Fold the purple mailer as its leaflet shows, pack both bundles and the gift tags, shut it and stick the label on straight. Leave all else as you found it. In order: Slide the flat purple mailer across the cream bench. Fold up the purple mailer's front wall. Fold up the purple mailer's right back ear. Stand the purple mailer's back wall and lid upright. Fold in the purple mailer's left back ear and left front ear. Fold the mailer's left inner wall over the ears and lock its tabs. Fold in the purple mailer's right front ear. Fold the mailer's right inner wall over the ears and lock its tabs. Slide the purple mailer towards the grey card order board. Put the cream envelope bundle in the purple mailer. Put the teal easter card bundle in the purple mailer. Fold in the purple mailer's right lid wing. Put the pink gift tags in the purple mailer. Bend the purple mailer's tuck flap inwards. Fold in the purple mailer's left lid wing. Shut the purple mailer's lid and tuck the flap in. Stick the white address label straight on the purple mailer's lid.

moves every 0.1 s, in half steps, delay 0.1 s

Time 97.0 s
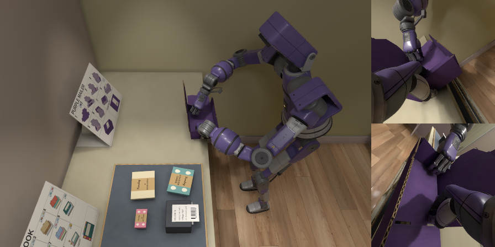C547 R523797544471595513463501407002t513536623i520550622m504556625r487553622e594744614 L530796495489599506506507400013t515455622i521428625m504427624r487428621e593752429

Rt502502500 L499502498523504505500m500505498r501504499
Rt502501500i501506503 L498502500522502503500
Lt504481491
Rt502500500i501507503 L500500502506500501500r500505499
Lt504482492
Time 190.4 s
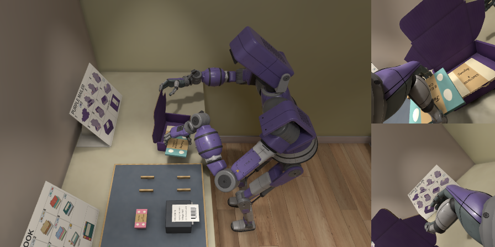C547 R478760550457514411410495543044t515517624i521576626m504577625r488577622e595755581 L496773478498600500599502485096t514515621i521397625m504396625r488397622e549755407

L488502603
L488504589
L487510573
L484510561
L485514555t499483503
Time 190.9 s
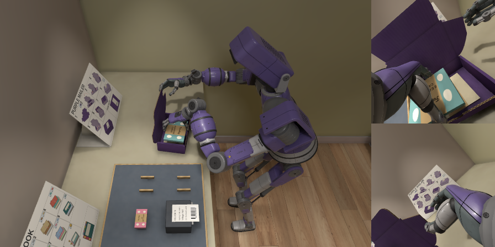C547 R478760550457514411410494543044t515517624i521576626m504577625r488577622e595755581 L492775497498600500599502485096t514515621i521397625m504396625r488397622e544754427

L491520533
L497530514
L500550502e511512493
L500566500
L500566498
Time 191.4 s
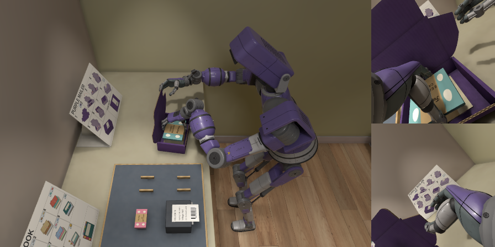C547 R478760550457514411410494543044t515517624i521576626m504577625r488577622e595755581 L491785502498600500599502485096t514514621i521397625m504396625r488397621e546756430

L500554500t500484503i499518504
L500536500
L500524500
L502512500
hold
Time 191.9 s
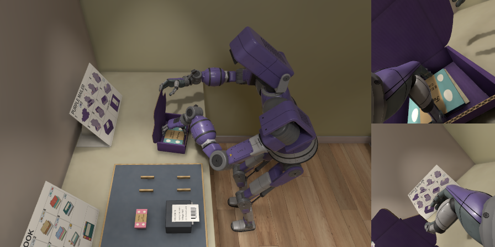C547 R478760550457514411410494543044t515517624i521576626m504577625r488577622e595755581 L491794502497600501599503485096t515515621i520397625m504396625r487397622e548759430

hold
hold
R509500491500510500500t500506500i500494500m500495500r500494500 L500508498t499479503i500521503m500502500r500507501
R518500478500520500500t500511500i500488500m500489500r500489500 L500512498t499478503
R513500467500516500500t500505500i500495500m500495500r500494500 L502514498
R497500464t501508499i500496499r500494500 L502514498i499522503m500503500r501508502
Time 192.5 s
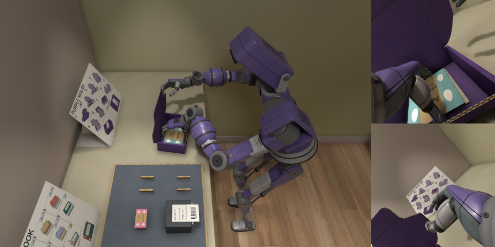C547 R480760547449514415414494550030t515524624i521569626m504570625r488570622e599752584 L491795502497600501599503485096t515514621i521397625m504396624r487397621e549759430

R485500463t500501500i500497500m500499500 Li499523504
R485500464t500503500m500496500r500496500 Lr501510502
R492500477r500498500
Rt500505499i500497499m500499500 Lt498485502i500521505r500507502
Rt501515496i500491497m500497499 Lt498491501i500518504m501502501r500506502
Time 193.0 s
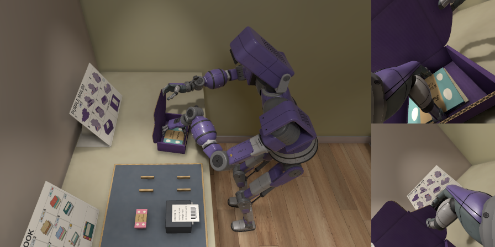C547 R478760539448514416414494551023t515528624i521565626m504566625r488565622e595749586 L491795502497600501599503484096t515512622i520395624m504395624r487396621e549759430

Rt500502500i500498500m500499500 Lt498494500i500516504m501501501
Rt501506498i500497499m500497499 Lt498496500i500514504m501500501
Rt499492502i500505501m500500501 Lt498494500i500518504m500501500
R496500502i500504501 Lt498483503i500523504m500503500r501507501
Lt499479503i500525504m500504500
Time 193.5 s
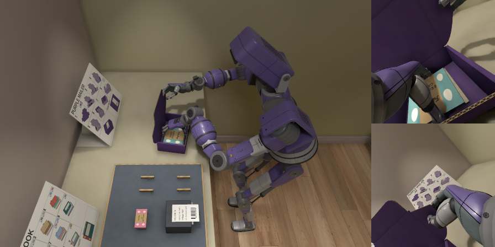C547 R478760539448514415414494551015t515533623i521562624m504564625r488565622e595749586 L491795502496600501599504485096t515515621i520396625m505396625r487397622e549759430

Lt499474505i500526503m500507502
L502512498i500526502r500507501
hold
hold
Rt501505501i500494500m500495500r500495500 L502520498i500522502m500504500
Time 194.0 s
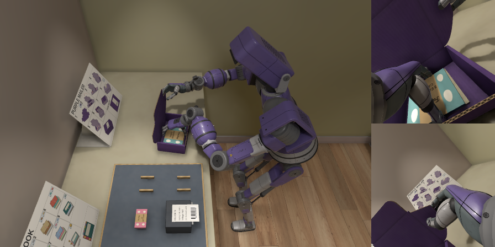C547 R478760540448514415414494551021t514529624i521565626m504565625r488565622e595749586 L491795502497600501599503485096t514516621i521400625m505398626r487399622e549759430

L502526498
Rt500505500i500494500m500494500r500494500 L504526496t501468504i500520502m500505500r500504501
Rt500506500i500494500m500494500r500494500 L504526496
Rt500506500i500494500m500494500r500494500
Rt500505500i500493500m500494500r500494500 Lt501470504r500505501
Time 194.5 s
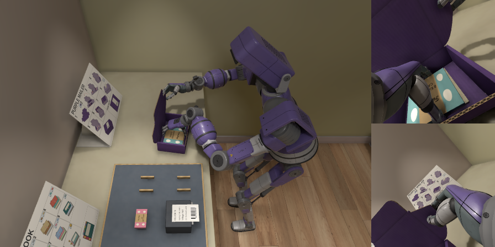C547 R478760540448514415414494551004t515537625i521556626m504556626r488557622e595749586 L491795502497600501599503485096t514513622i520397624m504396625r487396622e549759430

Rt500506499m500494499r500494500
Rt501510496i499494497m500498498r500494500
Rt502521491i499488494m500497497
Rt504531485i499484492m500494496r501495498 Lt501476503i500519503m500505501r500504501
Rr501493497 Lt501484503i500515503m500503501r500503501
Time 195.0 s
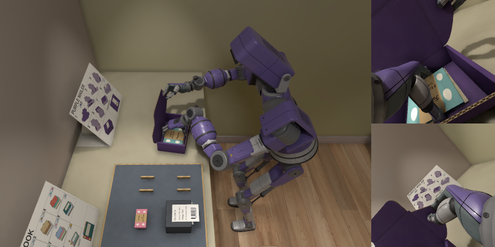C547 R478760539449514415414494551000t515540624i523553625m504553624r487552623e595749586 L491795502498600501599502484096t514514622i520397624m504396625r487396621e549759430

Ri497484492 Lt501490502i500512503m500501501r500503501
Rt502529486r501494497 Lt501494501i500511503m500501501r500502501
Rr501494497
Ri492485493 Lt500484503i500517504m500505501r500504501
Lt501473504i500524504m500508501r500505501
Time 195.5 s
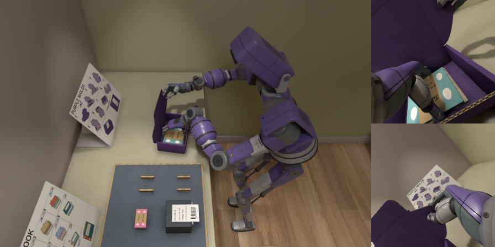C547 R478760539449514415414495551000t517539624i527551625m504552624r487551622e595749586 L491796502497600501599503484096t515514622i520395623m504394625r487394621e549759430

R496496502i493484492 Lt501470504i500525504m500509501
R496498504 Lr500505501
Lt501469504
Rr502493497
Lt501471504i500523504m500508501
Lt500481503i500518503m500505500r500503501
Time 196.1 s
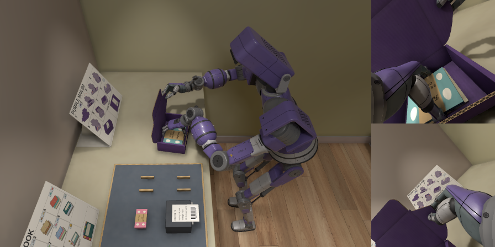C547 R478760539449514415414494551000t515540624i522553625m504552624r487551623e595749585 L491795502497600501599503484096t515514622i521396624m504395625r487395621e549759430

R510498499500508500500 L500526496t500489502i500513503m500502500r500502501
R523498492498518500500 L500528496t500483503i500517503m500504501r500503501
R529496487498526500500 Lt501473504i500523504m500508502r501505501
R530498483500530500500 Lt501471503i500525504m500509501
R526498476500532500500t505528486r501491495 Lt501470503
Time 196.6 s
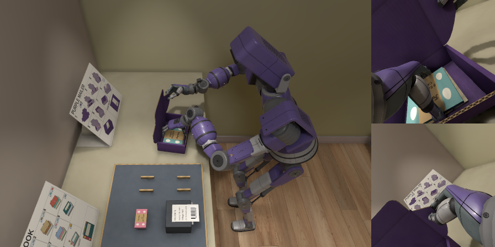C547 R484759537433514427426494567000t514540624i522552625m504552624r487552623e595739592 L491795502497600501599503484096t515514622i521395623m504395625r487394621e549759430

R521498472500532498500
R512498479500522498500
R505498488t506528486m501495498
hold
R498498496
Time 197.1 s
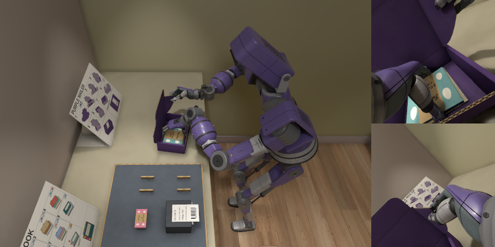C547 R486759535423514437436494577000t514540624i522552625m504552624r486550622e594742591 L491795502498600501599502484096t515513622i521395623m504395625r487394621e549759430

R498498496t505525489i498486494m500497499r502494497
R507496493498490500500t502511497i499494498m500499500r501497499
R515494489498478500500t500499500i501500500m500501500r500501500
R520494482500470500500i501501500
R520498474500466500500t501499499i500501499m500501499r500502500
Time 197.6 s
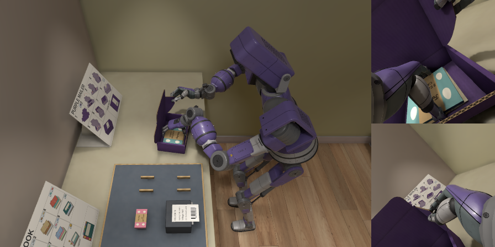C547 R490758532433514427426495567004t514536625i522556626m504555625r486552622e596738593 L491795502498600501599502484096t515513622i521395623m504395625r487394621e549759430

R517502465500464500500t501499499i500500499m500501499r500502500
R512504461500468500500t501498499i500502499m500502499r500505499
R506502458500476498500t501495499i500506498m501507499r500512499
R502504458t501490498i499510497m501514499r500517500
R497504466t500484500i499516498m500516500r501518500
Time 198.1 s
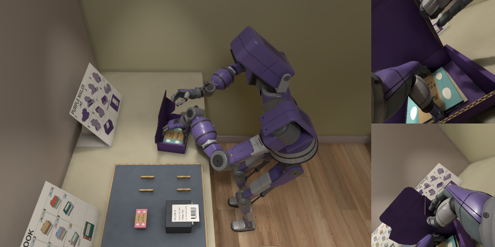C547 R493758524448514416415495552022t515528624i522566625m504565625r486563621e596738593 L491795502498600501599502484096t515513622i521395623m504394625r488394621e549759430

R496506474t500489500i498517498m500512500r501513500
R501502506500496500500i498513499m500506501r501508500
R508498541500492502500
R512494561500488502500
R504498561502490498500i501495502e544500502
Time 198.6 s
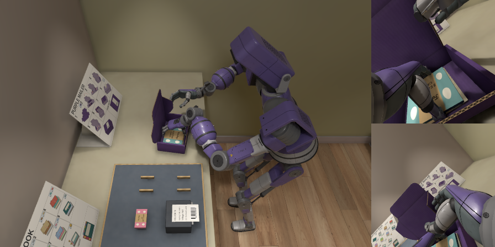C547 R495757529453513413412494546049t515517624i520585623m504577625r488577622e601738593 L491795502498600501599502484096t515513622i521395623m504394625r488394621e549759430

R493504550502492496500i501493502e505468516
R487502533500490500500i501493502e472440525
R487500529498488500500e464438523
R489500531498488500500e470446517
R489502533498490500500
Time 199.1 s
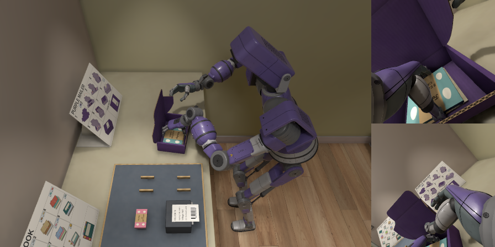C547 R494758538461514409408494538045t515517624i521577626m504577625r488577622e597726598 L491795502498600501599502484096t515513622i521395623m504394625r488394621e549759430

R485500533500490500500
R463502527500486498500
R438502522500480500500
R427502505500480498500
R445502461500488498500
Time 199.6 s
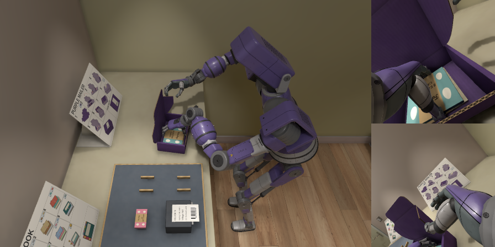C547 R482758542475514404403495524045t515517624i521577626m504577626r488577622e585726596 L491795502498600501599502484096t515513622i521395623m504394625r488394621e549759430

R467502425
R482502416
R485500424
R484500438t500500501
R482502452
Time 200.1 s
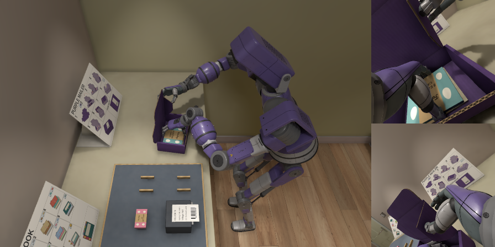C547 R478758523475514404403495524045t515517624i521577626m504577626r488577622e579733591 L491795502498600501599502484096t515513622i521395623m504394625r488394621e549759430

R486502473
hold
hold
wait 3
R496506500
R496508500
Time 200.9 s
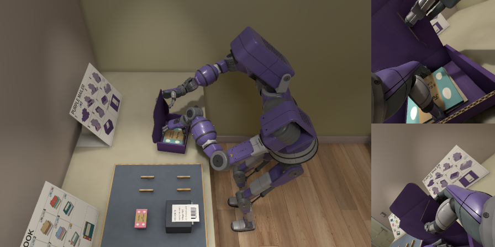C547 R477758521475514404403495524045t515517625i521577626m504577626r488577622e577735590 L491795502498600501599502484096t515513622i521395623m504394625r488394621e549759430

hold
Rt500501499
hold
hold
hold
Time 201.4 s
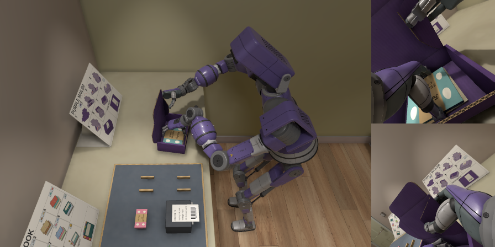C547 R477758521475514404403495524045t516517624i521577626m504577626r488577622e577735590 L491795502498600501599502484096t515513622i521395623m504394625r488394621e549759430

R494502501t499500500i500497500m500498500r500498500
R490502501i500494500m500495500r500495500
R488502501i500494500m500495500r500495500
R488504501i500494500m500495500r500495500
R488504501i500494500m500495500r500495500
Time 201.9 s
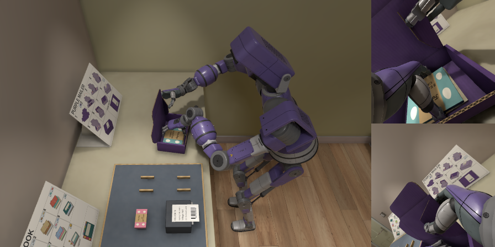C547 R476758521475514404403495524040t515515624i521571626m504572625r488572622e576735589 L491795502498600501599502484096t515513622i521395623m504394625r488394621e549759430

Ri500494500m500495500r500495500
R492502499t500501500i500494500m500495500r500495500
Ri500494500m500495500r500495500
Ri500498500m500495500r500495500
Rm500495500r500495500
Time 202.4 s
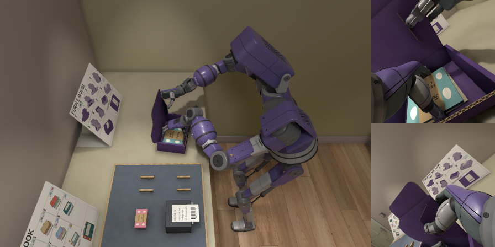C547 R475758521475514404403495524034t515514624i521563626m504563626r488563622e575735589 L491795502498600501599502484096t515513622i521395623m504394625r488394621e549759430

Rm500494500r500495500
Rm500494499r500495500
Rt500507500i500496499m500499499r500495500
Rt500515498i500492497m500498498r500496500
R496502502t501523496i500489496m500497498
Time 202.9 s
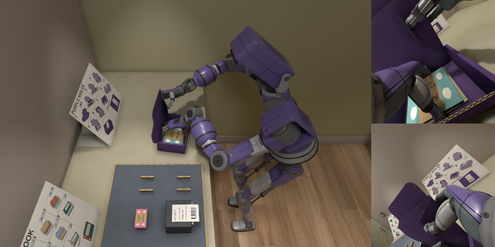C547 R475758521475514404403494524023t515521624i521560625m504559625r488557622e575735589 L491795502498600501599502484096t515513622i521395623m504394625r488394621e549759430

Rt501521496i500489497m500495498r500496498
Ri499488497m500494499
Ri499488497m500494499
Rt501507498i499488496m500495499
Rt501509498i499489496m500495499
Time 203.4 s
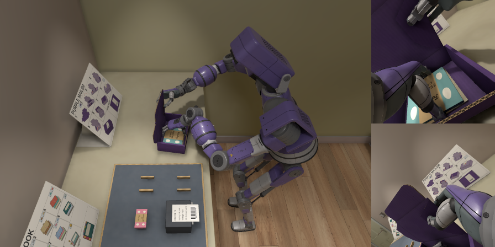C547 R475758521475514404403495524004t516533622i521552624m504552623r488554620e575735589 L491795502498600501599502484096t515513622i521395623m504394625r488394621e549759430

Rt501511497i499489496m500495499
Rt501513497m500495499
Ri500488496m500494498
Rt501514496
Rt501515496i500487496m501493498 L500526498t500481504i500516504m500506501r500504501
Rt501516495 L500518498t500496501i500504501m500501500r500501500
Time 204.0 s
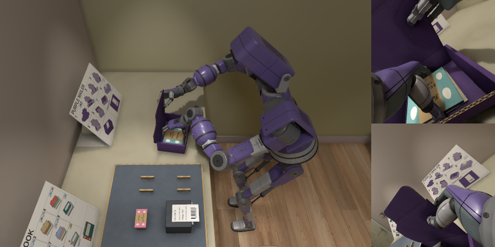C547 R475758521475514404403495524003t515532623i521550625m504550625r488554620e575735589 L491795502498600501599502484096t515513622i521394623m504394625r488394621e549759430

L500510498t500501500i500499500m500499500r500499500
L500500498t500501500i500499499m500498500r500498500
L500494500i500499499m500497499r500498500
L500492500t501500500i500498499m500497499r500498499
L500492500t501504498i500494496m500494497r500496498
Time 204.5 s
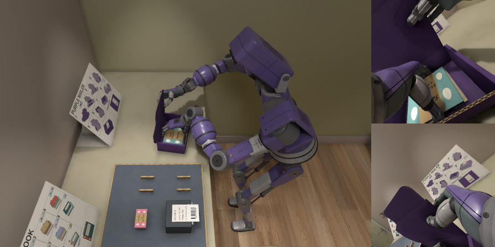C547 R474758521475514404403495524003t516532624i522549625m505549625r488554620e575735589 L491795502498600500599502485096t515516622i521391622m504392625r487391621e549759430

Rm500493496 L502494500t501505497i500493496m500494497r500497498
L502494500t500504497i500495497m500494497
L502490500i500499500
L502480500t500503499m500496499e490490497
L502466500t500502500i500503503m500498500
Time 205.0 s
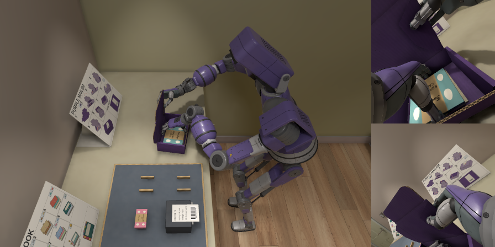C547 R474758521475514404403495524002t516532624i522549625m504549625r488554620e575735589 L492792502498600500599502485096t515515621i521386619m504390623r487388619e548758430

L502450500i500504503
L502432500t500497501i500503501m500501500
L502432500t500490503i500506502m500503501
L500458500t500502499i501500500m500499500
hold
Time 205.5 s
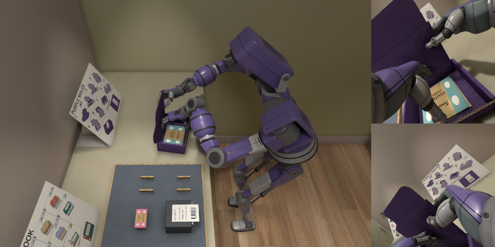C547 R474758521475514404403495524002t516532624i522549625m504549625r488554620e575735589 L492777502498600500599502485096t515510623i521391622m504391623r487388619e544754431

Ri498489495m501492495 Li500499500
hold
hold
hold
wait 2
L506488458t500497502i500504502m500504502r500504502
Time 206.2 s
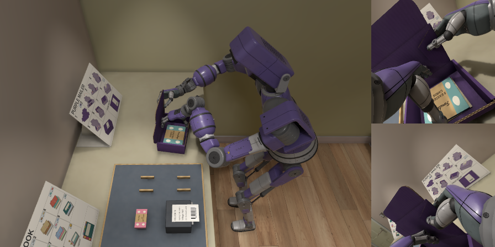C547 R474758521475514404403495524002t516531624i522549625m506549625r488554620e575735589 L492777502498600500599502485096t515516620i521390622m504389623r487388619e544754431

L510474417500498500500t500492504i500509504m500510502r500509503e503502428
L504476392500496498500t500489504i500512503m500512502r500511502e508500410
L496484387500496498500t500489503i500511502m500511501r500510501e514500409
L492492389500496500500t500492501i500510500m500511500r500511500e520500409
L490494389498496500500i500505500m500510500r500511500e524494410
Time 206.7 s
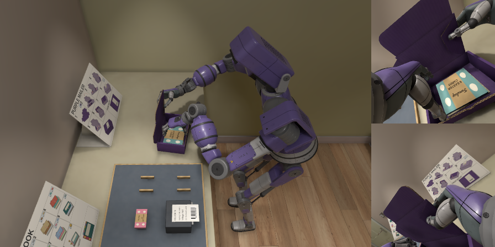C547 R474758521475514404403495524002t516531624i522549625m506549625r488554620e575735589 L493773479498600501599502487087t515505625i521404626m504402625r487401621e547755409

L490494387t500493500i500504500m500505500r500506500
Rt501516495i498490496m499491495 L488494386500496500500t500497500i500504500m500503500r500504500
L484496390t500497500
L478496394500496500500t500497500
L471498397
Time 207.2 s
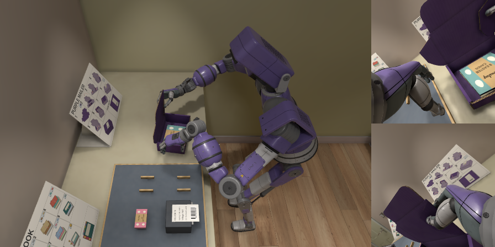C547 R474758521475514404403495524002t516531624i520549625m504549625r488554620e575735589 L489771447498600501600502490072t515498625i521411626m504411625r487410621e556751388

L465498402500496498500t500497500
L460500408t500496500i500503500m500502500
L456500408498496500500t500501500i501500500m500501500e514472459
Rm501491494 L456502408t500498500i500502500m500501500
L456502410500496502500t500501500i500499500m500499500
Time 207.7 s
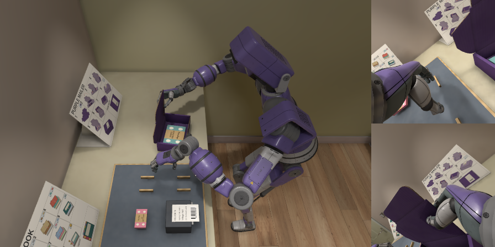C547 R474758521475514404403495524002t516531624i520549625m504549625r488554620e575735589 L480771424499600500600501493068t515495625i521412626m504412625r487410621e561744376

L456500410i500499500
L456500410500496500500
L456500410500496500500
L456502410500496500500
L456500410
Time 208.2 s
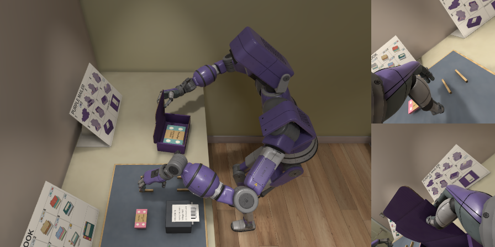C547 R474758521475514404403495524002t517531624i520549625m508549624r488554620e575735589 L467771398499600501600501496069t515495625i521411626m504411625r487410621e561739372

L456500410498496502500
Ri500491496m497490494 L456500408
L461502418500496500500
L475500447
L490502481
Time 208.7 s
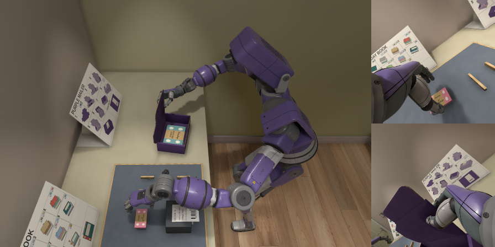C547 R474758521475514404403495524002t517531624i521549625m507549624r488554620e575735589 L457771377499600501600501499069t515495625i521411626m504411625r487410621e555734374

L498500498498500502500
hold
L500504502i500501500m500501500r500501500
L502526502500498500500t500499500
L502550502t500491500i500505500m500503500
